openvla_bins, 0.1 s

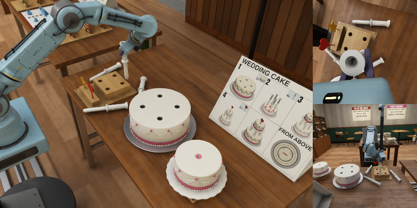R -147 -248 1297, -57 39 72, 45 -59 67, 21. Camera 854, -1 -76 -65

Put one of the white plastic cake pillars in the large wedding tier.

135 128 113 128 137 136 0
